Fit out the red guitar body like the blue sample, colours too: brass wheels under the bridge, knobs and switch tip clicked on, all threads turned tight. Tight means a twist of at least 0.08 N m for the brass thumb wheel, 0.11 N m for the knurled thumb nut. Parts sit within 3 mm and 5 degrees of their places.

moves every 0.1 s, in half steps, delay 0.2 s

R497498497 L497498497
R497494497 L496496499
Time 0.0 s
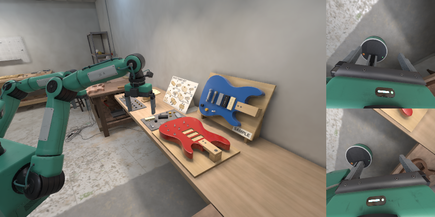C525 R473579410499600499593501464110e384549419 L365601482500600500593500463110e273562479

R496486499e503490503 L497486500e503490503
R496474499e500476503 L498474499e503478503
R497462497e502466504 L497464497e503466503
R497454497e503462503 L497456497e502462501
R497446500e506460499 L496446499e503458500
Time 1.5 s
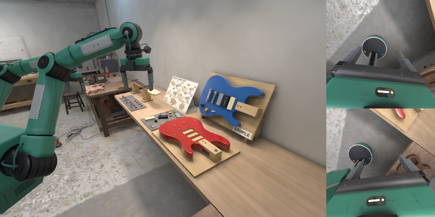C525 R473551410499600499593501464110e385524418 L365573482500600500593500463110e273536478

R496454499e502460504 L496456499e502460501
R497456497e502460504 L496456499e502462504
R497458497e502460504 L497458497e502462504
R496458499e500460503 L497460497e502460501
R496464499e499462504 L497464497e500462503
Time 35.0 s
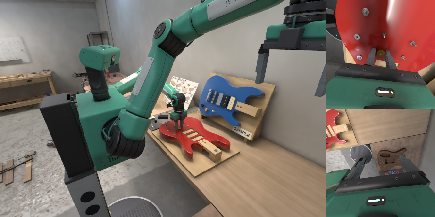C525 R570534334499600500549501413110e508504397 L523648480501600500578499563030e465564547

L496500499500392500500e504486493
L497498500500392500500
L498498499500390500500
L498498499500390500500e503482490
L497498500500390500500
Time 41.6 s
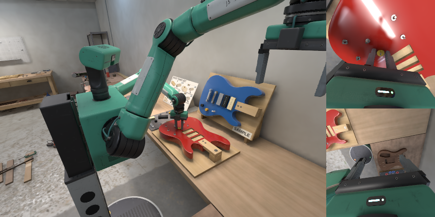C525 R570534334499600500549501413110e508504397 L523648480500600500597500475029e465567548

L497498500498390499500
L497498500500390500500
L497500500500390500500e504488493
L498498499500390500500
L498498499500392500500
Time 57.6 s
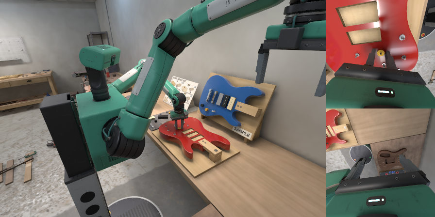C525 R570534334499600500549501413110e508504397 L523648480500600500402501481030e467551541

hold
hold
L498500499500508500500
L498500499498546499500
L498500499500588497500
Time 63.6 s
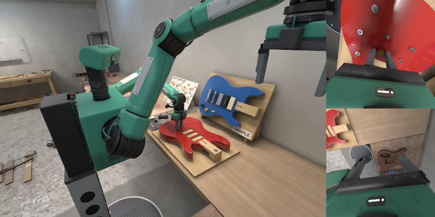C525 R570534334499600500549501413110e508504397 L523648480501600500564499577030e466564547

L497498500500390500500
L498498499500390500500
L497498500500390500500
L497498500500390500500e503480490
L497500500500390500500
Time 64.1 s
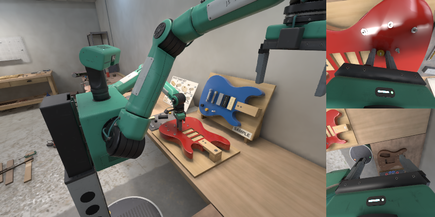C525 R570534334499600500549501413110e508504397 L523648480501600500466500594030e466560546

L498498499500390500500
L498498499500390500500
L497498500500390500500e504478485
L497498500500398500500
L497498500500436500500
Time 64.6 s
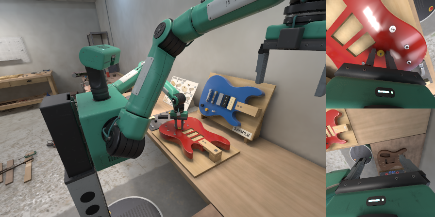C525 R570534334499600500549501413110e508504397 L523648480501600500402501520030e466555543

hold
hold
L499498502500500500500
L497498500500500500470
hold
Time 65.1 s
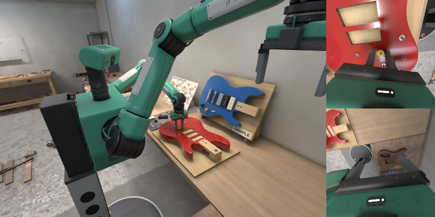C525 R570534334499600500549501413110e508504397 L523648480501600500402501481030e466551541

hold
hold
L500500500500508500500
L500500500500546500500
L497500500501588498500
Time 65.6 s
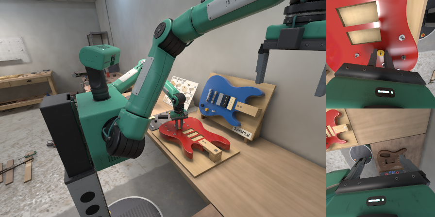C525 R570534334499600500549501413110e508504397 L523648480501600500402501482021e466551541

L497500500501606498500
L497500500500610500500e500522510
L497500500500612500500
L498500499500612500500
L498500499500610500500
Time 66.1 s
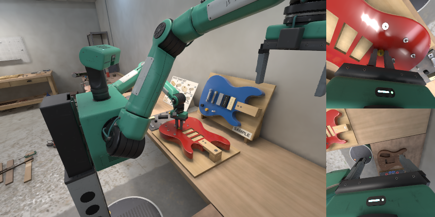C525 R570534334499600500549501413110e508504397 L523648480501600500421501562021e466556544

L497500500500610500500e499516507
L497500500500610500500
L497498500500610500500
L497498500500612500500
L497500500500612500500e501516506
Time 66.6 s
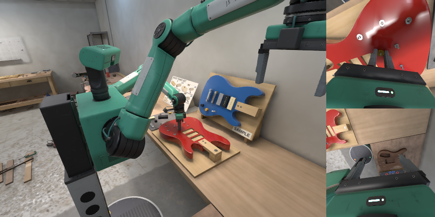C525 R570534334499600500549501413110e508504397 L523648480501600500513500599020e466561546

L498500499500610500500
L498498499500610500500
L497498500500612500500e499514504
L497500500500612500500
L499498502500610500500
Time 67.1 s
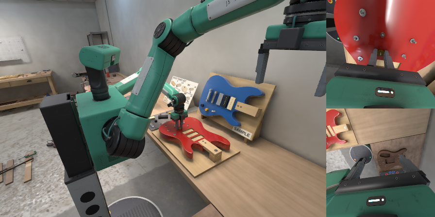C525 R570534334499600500549501413110e508504397 L523648480501600500592499539020e466565548

L499498502500610500500e499512504
L497500500500610500500
L497500500500612500500
L497498500500612500500e500510503
L498498499500602500500
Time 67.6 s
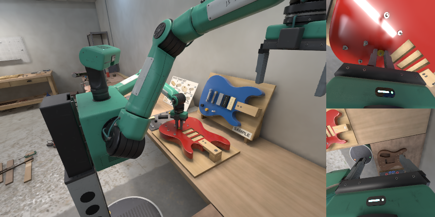C525 R570534334499600500549501413110e508504397 L523648480501600500580500440020e465568549

L498500499500564500500
L498500499500524500500
hold
hold
L497498500500542500500
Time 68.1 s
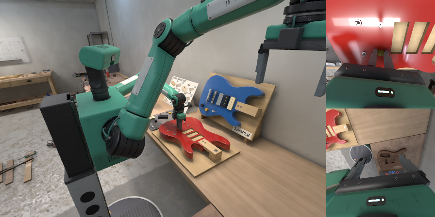C525 R570534334499600500549501413110e508504397 L523648480501600500532500405020e465570549

L497498500500586500500e499504502
L499498502501604498500
L497498500501598498500
L497498500500560500500
L500498500500522500500
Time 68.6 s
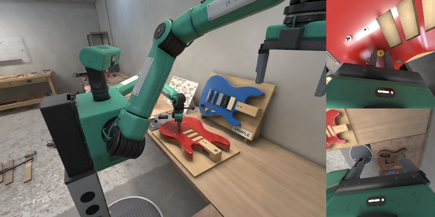C525 R570534334499600500549501413110e508504397 L523648480501600500473501404020e465571550

L500498500
hold
hold
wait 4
L500498500500500500510
L500498500500500500509
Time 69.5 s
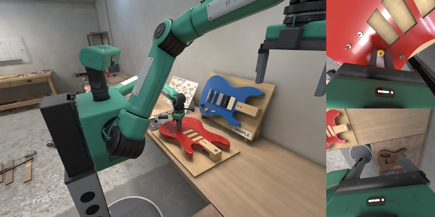C525 R570534334499600500549501413110e508504397 L523648480501600500456501410020e465572550

L498500499
hold
L496498499500476500500
L497498500500432500500e501492498
L498498499498400499500
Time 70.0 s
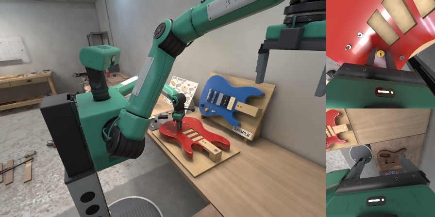C525 R570534334499600500549501413110e508504397 L523648480501600500458501409029e465572550

L498498499498392499500
L497500500500390500500e503494497
L497498500500390500500
L497498500500390500500e501488496
L497498500500390500500
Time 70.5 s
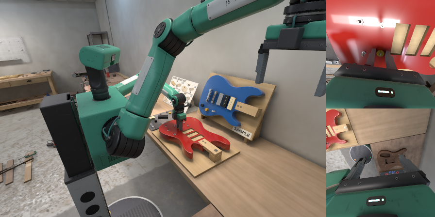C525 R570534334499600500549501413110e508504397 L523648480501600500547500412029e465570549

L497498500500390500500
L497498500500390500500
L497498500498390499500e501488496
L498498499498390499500
L498498499500390500500
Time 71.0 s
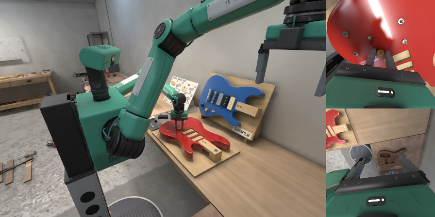C525 R570534334499600500549501413110e508504397 L523648480501600500600499495029e465568548

L499500502500390500500e502486494
L499498502500390500500
L497498500500390500500
L496498499500390500500
L496498499500390500500
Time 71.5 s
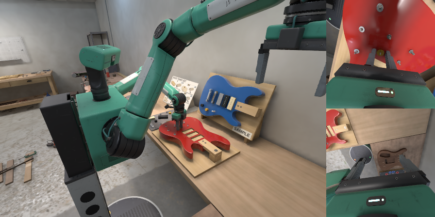C525 R570534334499600500549501413110e508504397 L523648480501600500555500583029e466563547

L498498499500390500500e504484493
L498498499501392498500
L497498500501392498500
L497498500500390500500e502482491
L499500502498390499500
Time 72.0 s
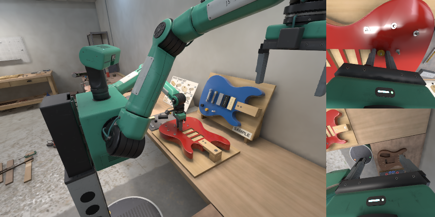C525 R570534334499600500549501413110e508504397 L523648480501600501458500591029e466559545

L499498502500390500500
L497498500500390500500e503480487
L498498499500390500500
L498498499500414500500
L497498500500458500500
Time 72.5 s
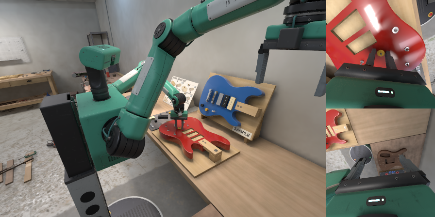C525 R570534334499600500549500413110e508504397 L523648480501600500401501510029e466554543

hold
hold
hold
L498498499500500500471
hold
hold
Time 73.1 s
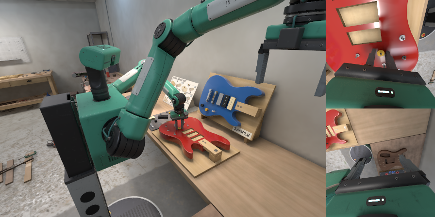C525 R570534334499600500549501413110e508504397 L523648480501600500402501481029e467552541

hold
hold
hold
hold
hold
L499498502498524499500
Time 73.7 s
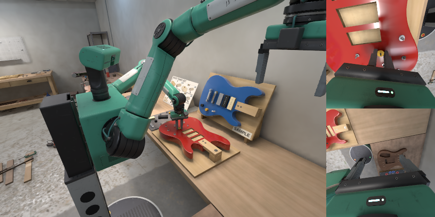C525 R570534334499600500549501413110e508504397 L523648480501600500402501481020e467552541

L497498500498570499500
L497498500500600500500e500520510
L499500502501610498500
L499500502501610498500
L499498502500610500500
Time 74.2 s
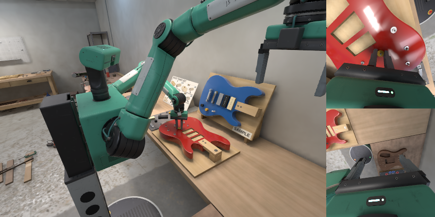C525 R570534334499600500549501413110e508504397 L523648480500600500406500534020e466555543

L499498502500610500500e501520508
L500498500500612497500
L500500500500612497500
L500500500500610500500e501516506
L500500500500610500500
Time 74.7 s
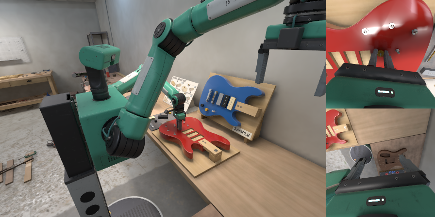C525 R570534334499600500549501413110e508504397 L523648480501600500482500598020e466560546

L500498500498612499500
L500498500498612499500
L500498500500610497500e500512503
L498500499501610498500
L498498499500612500500
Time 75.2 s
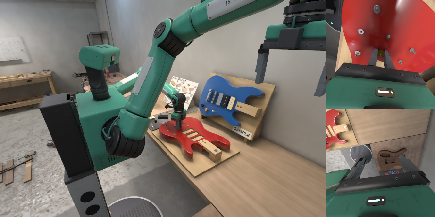C525 R570534334499600500549501413110e508504397 L523648480500600500576500565020e465565548

L498498499500612500500
L498500499498610499500e500514503
L498500499500610500500
L498498499500610500500
L498498499500612500500e502512501
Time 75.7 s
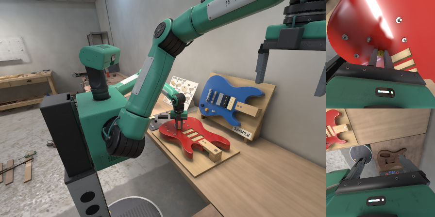C525 R570534334499600500549501413110e508504397 L523648480501600500595499468020e465568549

L498498499500612500500
L498498499500586500500
L497500500500542500500
hold
hold
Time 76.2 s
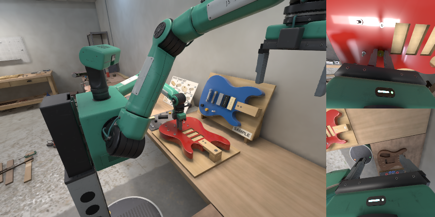C525 R570534334499600500549501413110e508504397 L523648480501600500533500406020e465571549

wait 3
L496500499
hold
hold
L496500499500544500500e500500500
L496500499500588500500
L497500500500602500500
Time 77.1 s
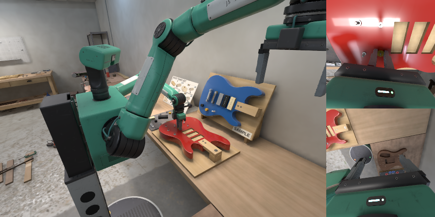C525 R570534334499600500549501413110e508504397 L523648480501600500528500404020e465571550

L497500500500596500500
L497500500500562500500
L497500500500524500500
hold
hold
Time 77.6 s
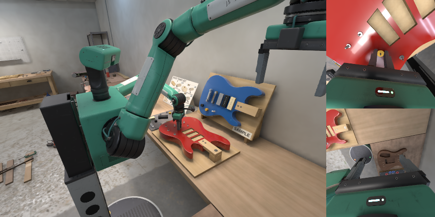C525 R570534334499600500549501413110e508504397 L523648480501600500456500410019e465573550

L497500500500498500510
hold
hold
hold
L497498500500494500500
L497498500500456500500e501494498
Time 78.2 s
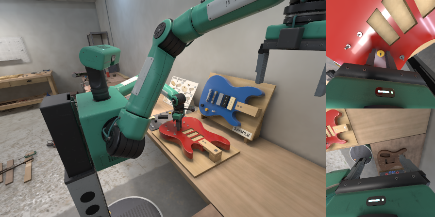C525 R570534334499600500549501413110e508504397 L523648480501600500456500410029e465573550

L497498500500414500500
L498498499501394498500e503490497
L498498499500390500500
L498498499500390500500e501488496
L497498500500390500500
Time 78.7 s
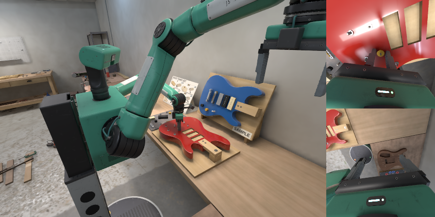C525 R570534334499600500549501413110e508504397 L523648480501600500508500400029e465571550

L497498500500390500500
L497498500498390499500
L497498500498390499500e501488496
L497498500500390500500
L498498499500390500500
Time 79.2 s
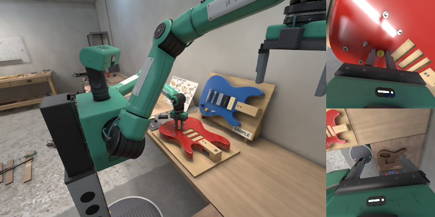C525 R570534334499600500549501413110e508504397 L523648480501600500589499455029e465569549

L498498499500390500500
L499498502500390500500e504490495
L497498500500390500500
L497498500500390500500e502486494
L497500500500390500500
